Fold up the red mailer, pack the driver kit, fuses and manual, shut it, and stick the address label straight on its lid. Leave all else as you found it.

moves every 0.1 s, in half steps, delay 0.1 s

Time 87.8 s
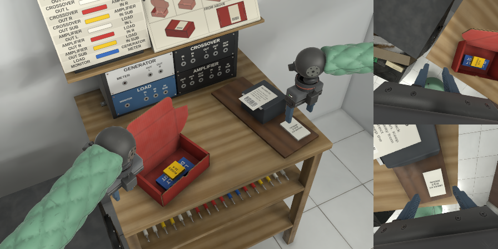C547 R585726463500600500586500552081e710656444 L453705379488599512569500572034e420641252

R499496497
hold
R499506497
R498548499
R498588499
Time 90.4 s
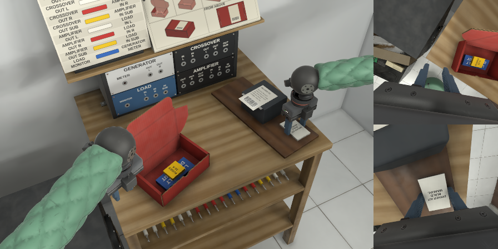C547 R585742463500600500585500552057e707660446 L453705379488599512569500572034e420641252

hold
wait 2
R499444497e495484502
R497394497e503474499
R488380487502498501500
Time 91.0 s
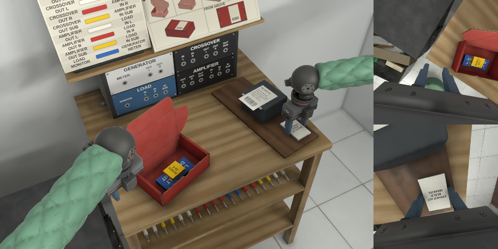C547 R585739463500600500585500552057e708659445 L453705379488599512569500572034e420641252

R473404468
R446440445500494500500
R422472423500490500500e420476542
R410490410499488497500e400474550
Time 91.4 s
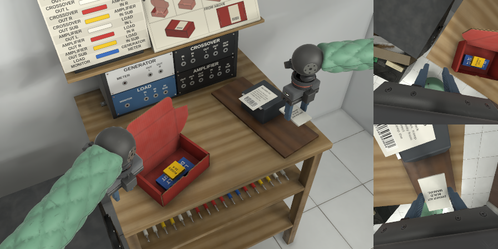C547 R579719457499600501584500554057e705654447 L453705379488599512569500572034e420641252

R408492409500488500500e392476547
R406494415500490500500e389482545
R402496426500490500500e377484543
R390500447500490500500e363482540
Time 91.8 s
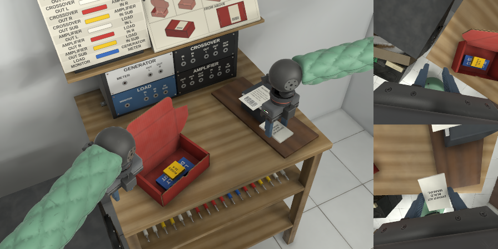C547 R560718439500600501580499560057e684649456 L452706379488599512569500572034e420640253

R378504471499492502500e355488532
R375506486499494502500e356492524
R375506491499494502500e359496517
R373504490499492502500e357500510
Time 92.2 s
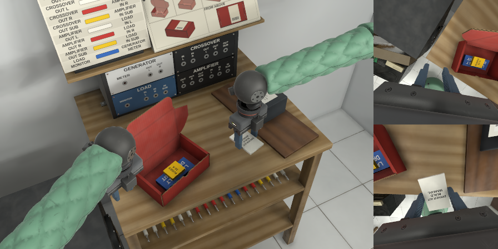C547 R535719431501600500576499565057e656645462 L452706379488599512569500572034e420640253

R373504490500492500500e357506503
R375506491502494501500e362508497
R373508490501494503500e367510490
R377510485501494503500e367516484
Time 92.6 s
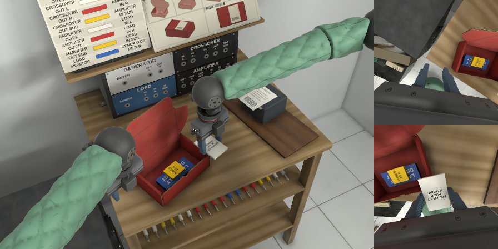C547 R508721429501600500572499569057e627645462 L452705379488599512569500572034e420640252

R383512477501494503500e371516479
R411512468
R442514467
R475506482
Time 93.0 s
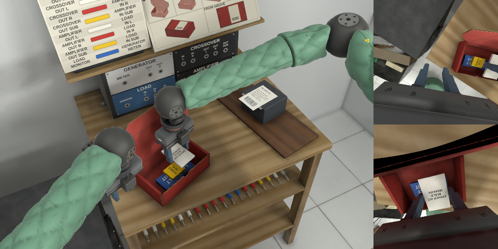C547 R484725423501600500570499572057e604646458 L452706379488599512569500572034e420640252

R495500496
hold
hold
hold
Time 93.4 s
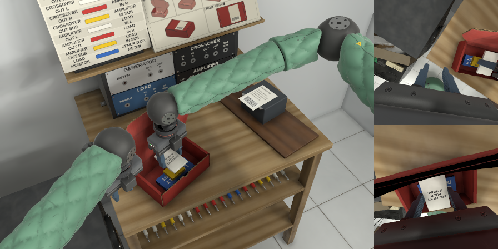C547 R480726421500600500570500572057e600647457 L452705379488599512569500572034e420640252

hold
hold
R506498502
hold
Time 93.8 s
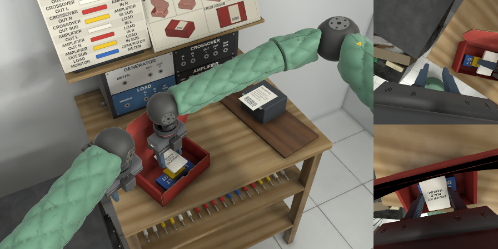C547 R480726421500600500570500572057e600647457 L452706379488599512569500572034e420640252

hold
hold
R499530502
R496558505e480536497
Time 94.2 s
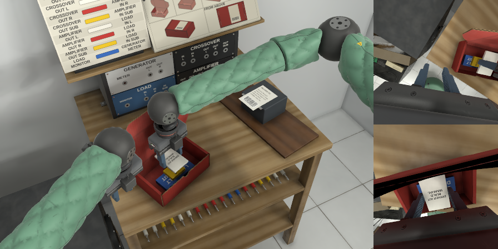C547 R481726421500600500570500572057e600647457 L452705379488599512569500572034e420640252

R499558504
R500532500500500500508
R503512499
hold
